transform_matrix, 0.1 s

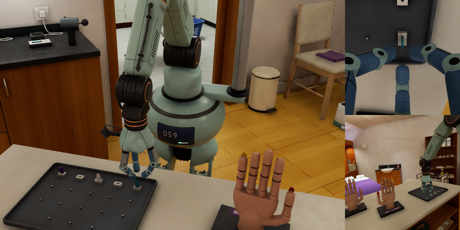R 443 -16 69, 0 0 -100, -87 50 0, 20, tips 0 -18 147, 15 9 147, -15 9 147. Base. Camera 1192 267 684, -85 -21 -48, -25 97 1
matrix: -0.500 -0.866 0.001 0.443 -0.866 0.500 0.002 -0.016 -0.002 0.000 -1.000 0.069; gripper: 0.020; thumb: 0.000 -0.018 0.147; index: 0.015 0.009 0.147; middle: -0.015 0.009 0.147
base: 0.000 0.000 0.000

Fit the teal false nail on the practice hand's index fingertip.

matrix: -0.500 -0.866 -0.008 0.443 -0.866 0.500 0.000 -0.015 0.004 0.007 -1.000 0.059; index: 0.016 0.009 0.147
